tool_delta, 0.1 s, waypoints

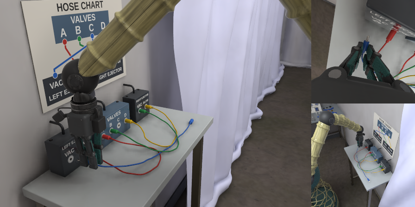R -183 415 619, 0 100 -1, 38 1 93, 12. Camera 1384, -1 38 92, 100 2 0

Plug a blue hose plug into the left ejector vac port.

R523504510500500511488
